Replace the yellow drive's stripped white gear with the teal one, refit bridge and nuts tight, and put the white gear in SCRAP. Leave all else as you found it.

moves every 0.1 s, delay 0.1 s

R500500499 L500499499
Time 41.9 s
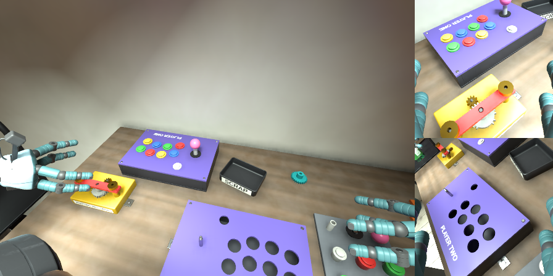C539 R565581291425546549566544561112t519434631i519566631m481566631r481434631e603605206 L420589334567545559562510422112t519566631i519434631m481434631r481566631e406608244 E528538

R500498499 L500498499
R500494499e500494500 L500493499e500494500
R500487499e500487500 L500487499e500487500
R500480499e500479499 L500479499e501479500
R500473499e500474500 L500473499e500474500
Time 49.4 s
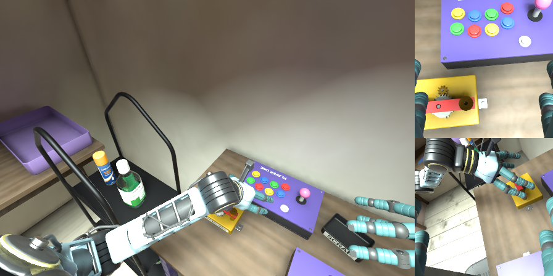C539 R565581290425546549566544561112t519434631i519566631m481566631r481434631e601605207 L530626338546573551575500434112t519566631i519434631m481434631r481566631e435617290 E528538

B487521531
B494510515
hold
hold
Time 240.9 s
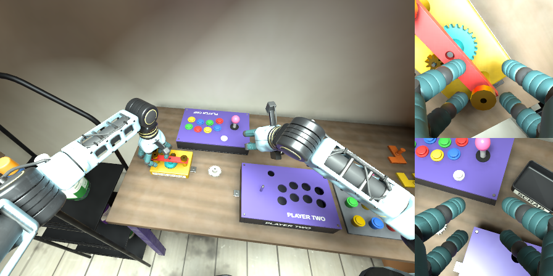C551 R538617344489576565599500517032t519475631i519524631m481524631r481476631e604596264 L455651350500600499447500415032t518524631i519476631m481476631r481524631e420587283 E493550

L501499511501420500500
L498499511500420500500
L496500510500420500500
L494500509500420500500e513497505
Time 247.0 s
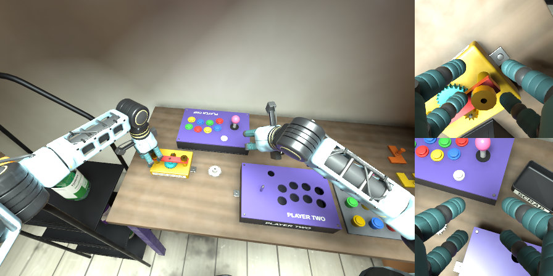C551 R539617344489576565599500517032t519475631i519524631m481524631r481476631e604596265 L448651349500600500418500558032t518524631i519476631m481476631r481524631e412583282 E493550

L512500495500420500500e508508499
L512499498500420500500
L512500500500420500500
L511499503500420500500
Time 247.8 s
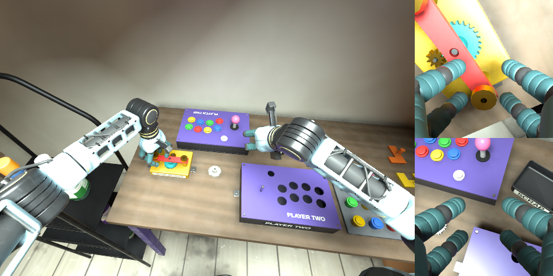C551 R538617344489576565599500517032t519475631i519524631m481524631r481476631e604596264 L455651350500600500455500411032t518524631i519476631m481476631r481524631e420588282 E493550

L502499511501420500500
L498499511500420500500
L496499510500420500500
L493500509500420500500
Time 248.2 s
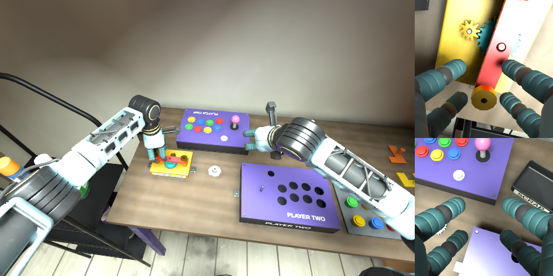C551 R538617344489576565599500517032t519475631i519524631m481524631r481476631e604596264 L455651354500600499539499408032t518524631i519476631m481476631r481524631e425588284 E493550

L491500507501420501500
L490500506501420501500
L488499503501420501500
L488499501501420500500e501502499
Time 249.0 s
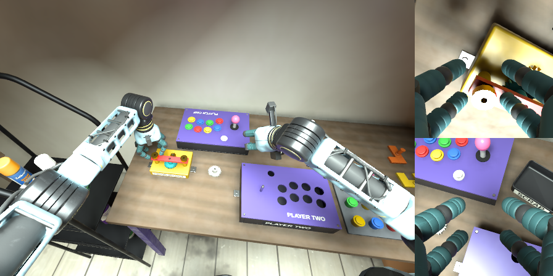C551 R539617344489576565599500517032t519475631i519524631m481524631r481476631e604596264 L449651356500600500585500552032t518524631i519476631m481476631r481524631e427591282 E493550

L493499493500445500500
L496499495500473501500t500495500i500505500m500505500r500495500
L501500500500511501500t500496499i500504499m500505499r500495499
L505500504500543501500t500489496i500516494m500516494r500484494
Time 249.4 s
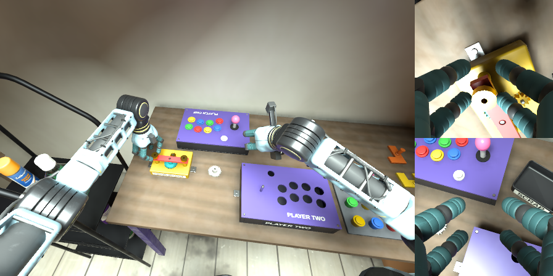C551 R539617344489575565599500517032t519475631i519524631m481524631r481476631e604596265 L447651355500600500557500582020t518517631i519481631m481481631r481520631e427593281 E493550

L508499505500565500500t500500499i500502500m500502500r500497500
L510499505500575500500t500503501r500498500
L511499502500578499500
L512499500500579499500m500502500r500496500
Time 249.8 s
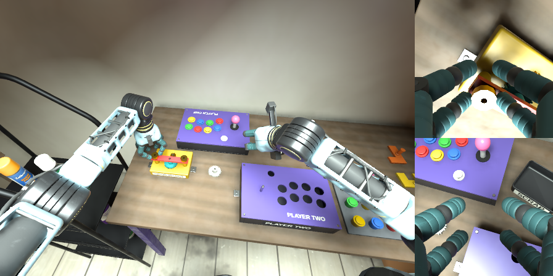C551 R538617344489575565599500517032t519475631i519524631m481524631r481476631e604596264 L450651357500600500597501523016t518517631i519484630m481481632r481520631e428590283 E493550

L511499498500580499500m500503500e498491505
L511499495500580500500m500504499r500495499
L510500493500580500500
L509500491500580500500m500505499
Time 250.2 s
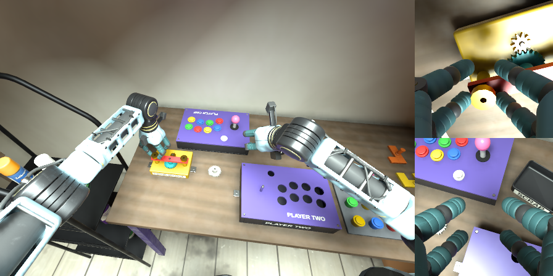C551 R538617344489575565599500517032t519475631i519524631m481524631r481476631e604596264 L454651356499600500581500441018t518517631i519483631m481480632r481519632e427588284 E493550

L506500489500580499500
L504500487500580499500m500506498r500494498
L502500486499580499500
L499500486499580500500m500506498e484496497
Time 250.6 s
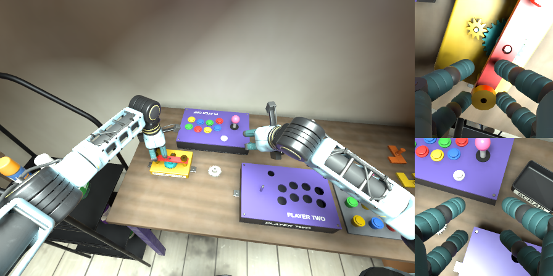C551 R539617344489575565599500517032t519475631i519524631m481524631r481476631e604596265 L455651353500600500508501400018t518517631i519483631m481481632r481519632e423588283 E493550

L497499486499579500500r500493498e483494498
L494499487500579500500m500507498
L492499489499580500500
L490500491499580500500r500493498
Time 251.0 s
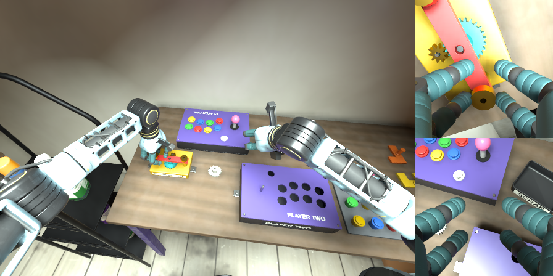C551 R539617344489576565599500517032t519475631i519524631m481524631r481476631e604596264 L454651349500600500430500428018t518517631i519483631m481481632r481519632e417587282 E493550

L489499493499580500500m500508497
L488499495499580500500r500492497
L487499498500580500500
L487499501500580500500m500509497
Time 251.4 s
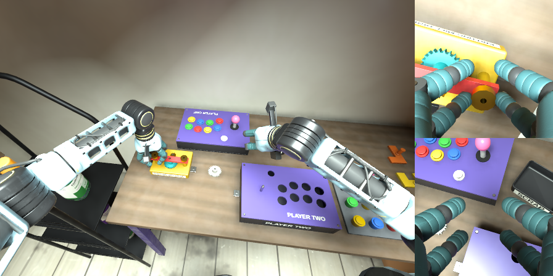C551 R539617344489576565599500517032t519475631i519524631m481524631r481476631e604596264 L451651348500600500400500506018t518517631i519483631m481481631r481519631e414585281 E493550

L488499503500580500500
L489499505500580500500r500491497e499488506
L491499508500580500500
L493499509500580500500m500510497
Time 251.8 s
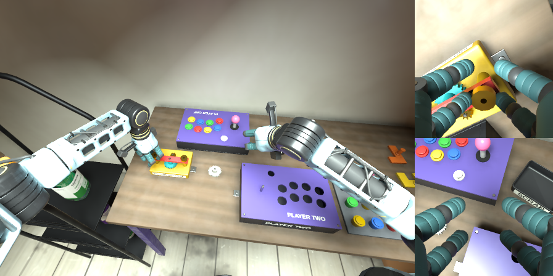C551 R539617344489575565599500517032t519475631i519524631m481524631r481476631e604596264 L447651349500600500440500580018t518517631i519483631m481481631r481519631e412581282 E493550

L496499510500580500500r500490497
L498499510500576500500t500506500i500493500m500504498r500497498
L499499508500557500500t500507500i500492500m500502498r500498498
L500499504501535500500m500501498r500499498
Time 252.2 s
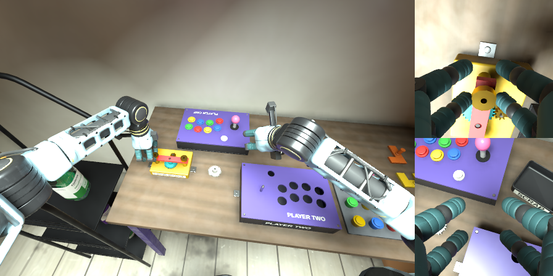C551 R539617344489576565599500517032t519475631i519524631m481524631r481476631e604596264 L447651353500600499515501599027t518522631i519479631m481481631r481520631e415579285 E493550

Lm500500498r500499498
L499499500m500499499r500500499
Lr500500499
Lm500498500r500501500
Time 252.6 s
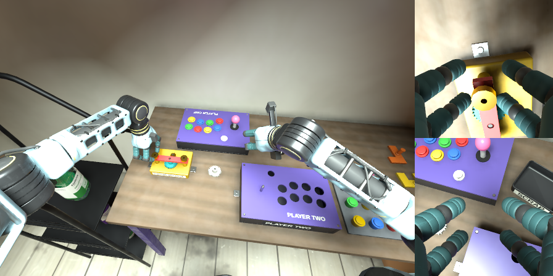C551 R539617344489575565599500517032t519475631i519524631m481524631r481476631e604596264 L446651354500600500529500596032t518524631i519476631m481479630r481521630e416579285 E493550

hold
Lm500497501r500502501
Lr500503501
L500499498500499500500m500498501
L500499497500494500500r500502501
L500499494500474500500
L499500491500451500500
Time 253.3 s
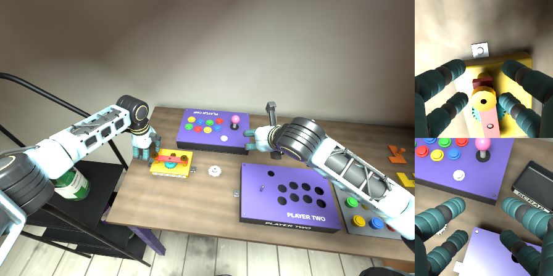C551 R539617344489575565599500517032t519475631i519524631m481524631r481476631e604596264 L446651353500600500526500597032t518524631i519476631m481476631r481524631e415579285 E493550

L501500488500434500500e493504495
L502500487500425500500
L505499487500421500500
L507499489500420500500
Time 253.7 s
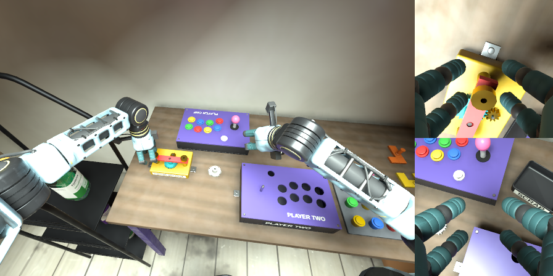C551 R539617344489575565599500517032t519475631i519524631m481524631r481476631e604596264 L447651350500600500460500591033t518524631i519475631m481476631r481525631e413581283 E493550

L510499491500420499500
L511499493500419500500
L512500495500419500500
L512500498500419500500e510507501
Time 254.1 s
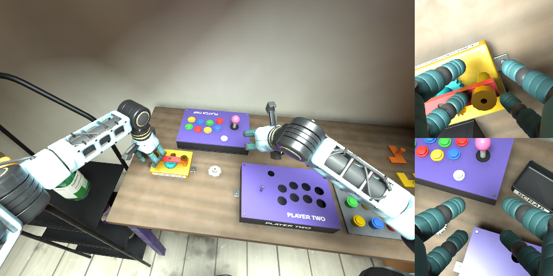C551 R539617344489576565599500517032t519475631i519524631m481524631r481476631e604596264 L450651348500600500404500528033t518524631i519475631m481476631r481525631e413584281 E493550

L512500501500419500500e513506502
L511499504500420500500e515505503
L510499506500420500500e517505504
L508500507500420500500e518505504
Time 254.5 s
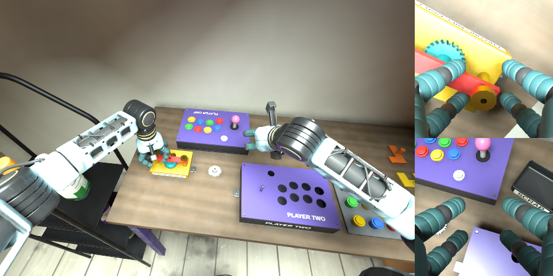C551 R539617344489575565599500517032t519475631i519524631m481524631r481476631e604596265 L453651349500600500416500445033t518524631i519475631m481476631r481525631e417586282 E493550

L506500509501419500500e518504504
L504500510501419500500
L501499511501419500500
L498499511501419500500
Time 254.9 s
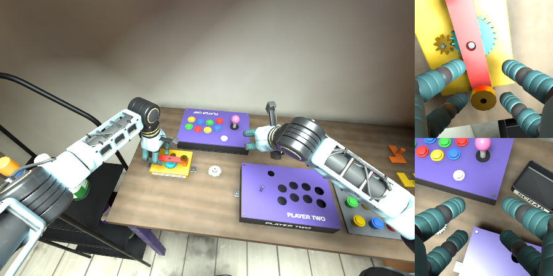C551 R538617344489575565599500517032t519475631i519524631m481524631r481476631e604596264 L455651352500600500488500401033t518524631i519475631m481476631r481525631e423587283 E493550

L496499510500420500500
L493500509500420500500
L491500507500420500500
L489500505501420501500e506500502
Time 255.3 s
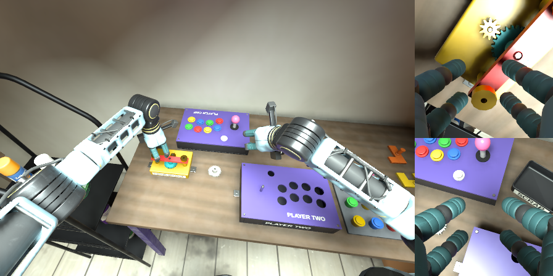C551 R538617344489575565599500517032t519475631i519524631m481524631r481476631e604596264 L454651355500600499568499426033t518524631i519475631m481476631r481525631e427588284 E493550

L488499503501419501500
L487499501501419501500
L487499498500419500500
L488500496500424500500t500495500i500504500m500504500r500495500
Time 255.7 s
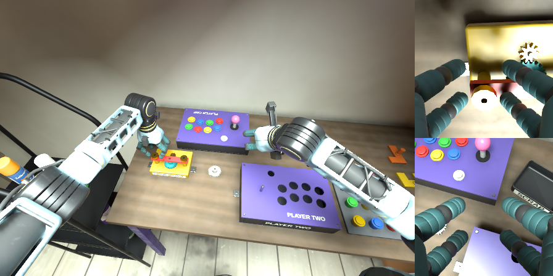C551 R538617344489575565599500517032t519475631i519524631m481524631r481476631e604596264 L451651357500600500600500504033t518524631i519475631m481476631r481525631e428589284 E493550

L491500495500445500500
L496500497500473501500t500495500i500504500m500504500r500495500
L502499499500511501500t500497500i500504500m500504500r500496500
L507499501500543500500t500497499i500505499m500505499r500494498
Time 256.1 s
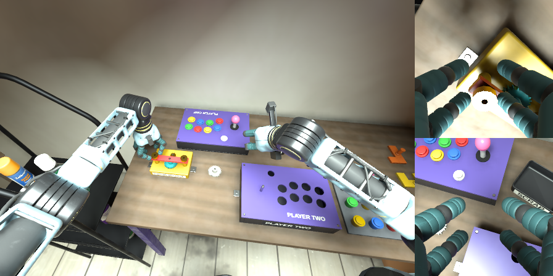C551 R539617344489575565599500517032t519475631i519524631m481524631r481476631e604596264 L448651356500600500583500556023t518519631i519479631m481480631r481521631e428591282 E493550

L510499501500565500500t500489495i500517493m500517493r500481492
L511499500500575500500t500481491i500528486m500529485r500469484e501490507
L511499498500578500500m500529485r500469484e499491505
L511499496500579499500t500494497i500511494m500526487r500473487e497492504
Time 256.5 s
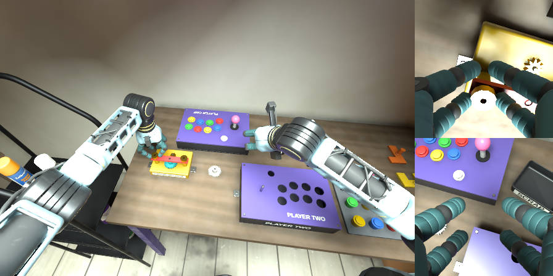C551 R538617344489576565599500517032t519475631i519524631m481524631r481476631e604596264 L451651357499600500600501494000t519507626i519496625m481482630r481518630e428588284 E493550

L510499493500579499500t500510505i500487506m500501501r500499501
L509498491500579499500t500511505i500486506
L507499489500580499500
L505500488500580500500t500503501m500504500
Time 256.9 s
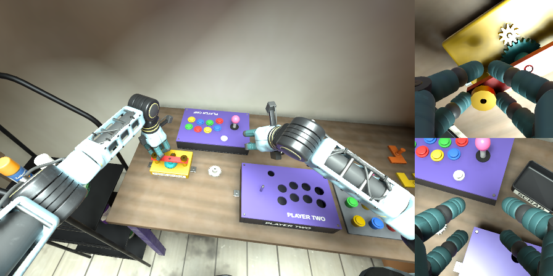C551 R539617344489575565599500517032t519475631i519524631m481524631r481476631e604596265 L455651355500600500561501421013t518516630i519486629m481480631r481520632e426588284 E493550

L503500487499580500500i500498501m500504500r500496499
L500499486499579500500m500505500
L497499486499579500500r500495499
L494499487500580500500m500504499e482494497
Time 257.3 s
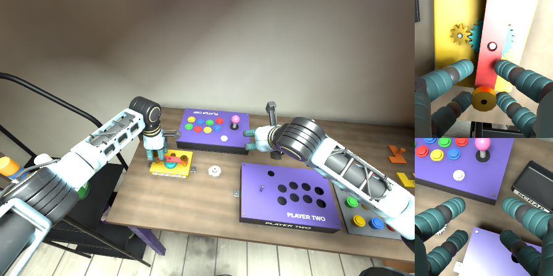C551 R538617344489576565599500517032t519475631i519524631m481524631r481476631e604596264 L455651351499600500480500402018t518517631i519483631m481481632r481520632e421588282 E493550

L492500488500580500500m500505498e482492498
L491500490499580500500r500495498
L489499492499579500500r500494498
L488499495499579500500m500506498
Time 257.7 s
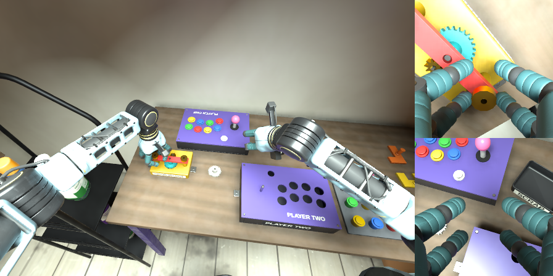C551 R539617344489575565599500517032t519475631i519524631m481524631r481476631e604596264 L453651348500600500413500451018t518517631i519483631m481481632r481519632e415586282 E493550

L487499498499580500500
L488499500500579500500t500497500i500503500m500505499r500496499
L489499502500575500500t500492497i500513495m500516494r500485494
L490499504500569500500t500481491i500529485m500532483r500468483
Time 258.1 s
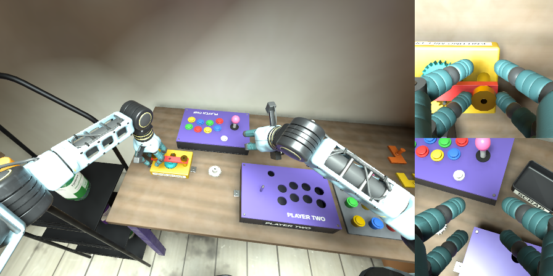C551 R539617344489575565599500517032t519475631i519524631m481524631r481476631e604596264 L450651348500600500406500533015t518515631i519484631m481481632r481519632e413583282 E493550

L492499506500565500500t500474484i500538472m500545468r500455469
L493499507500563500500t500482489i500526481m500542472r500458472
L495499507500563500500t500489494i500517489m500536479r500465480
L496499508500561500500t500495498i500509495m500528486r500473487e507491508
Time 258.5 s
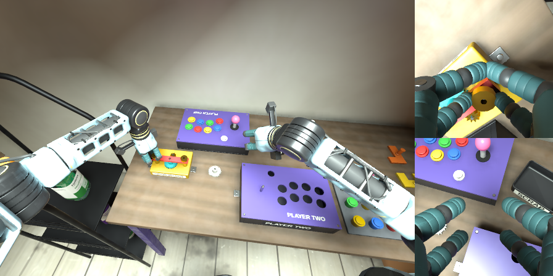C551 R539617344489575565599500517032t519475631i519524631m481524631r481476631e604596264 L447652350500600500450500586000t518507627i519497625m481483631r481517631e413581283 E493550

L498499507501555500500t500502501i500500499m500519493r500482493
L499499506501547500500t500508503i500490503m500509497r500491497
L500499504501537500500t500509503i500488504m500507498r500494498
L501499503500528500500i500490504
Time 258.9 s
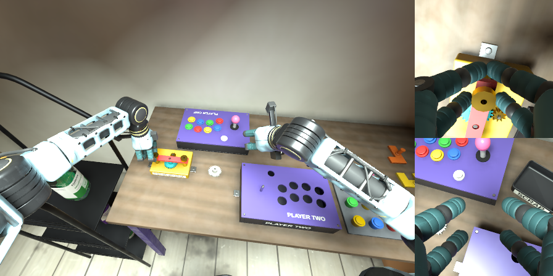C551 R539617344489575565599500517032t519475631i519524631m481524631r481476631e604596265 L446651353500600500504500600004t518512629i519492627m481482632r481519631e415579285 E493550

L501499502500519500500t500505501i500493502m500504498r500496498
L501499501500511500500t500506501i500491502m500498499r500501499
L500499500t500508501i500490502m500495500r500505500
Li500492501m500495499r500505500
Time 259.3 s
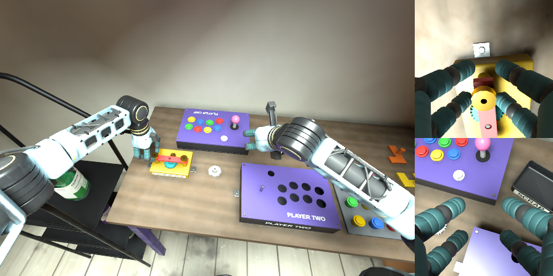C551 R538617344489575565599500517032t519475631i519524631m481524631r481476631e604596264 L446651353500600500525500597023t518520631i519481630m481480631r481520631e416579285 E493550

hold
Lm500498500
Lm500499500
hold
Lt500506500i500494500m500494500r500506500
L499494498t500518500i500482500m500482500r500518500
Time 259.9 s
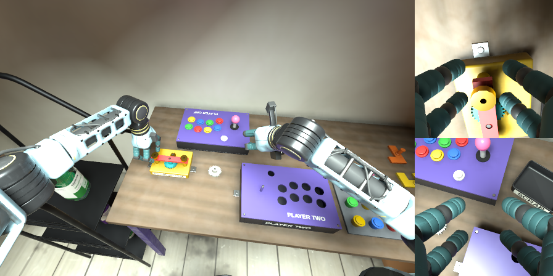C551 R539617344489575565599500517032t519475631i519524631m481524631r481476631e604596264 L447651354500600500526500597034t518525631i519475631m481475631r481525631e416579285 E493550

L499488498
L499482497501494500500m500487500r500513500
L499480496502486499500
L500479493504471498500
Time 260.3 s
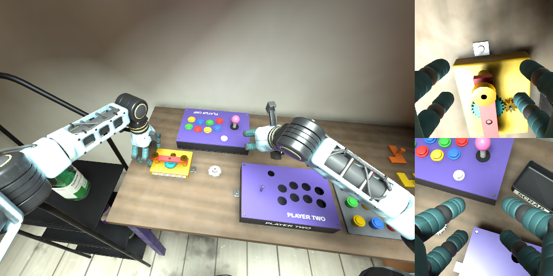C551 R539617344489575565599500517032t519475631i519524631m481524631r481476631e604596264 L446648353500600500523500597067t518542631i519459631m481459631r481541631e413578285 E493550

L500480490506457497500r500501500
L501480488508446495500
R499500498 L503481486508440494500e475501483
R494504498500498500500 L505481485508437491500
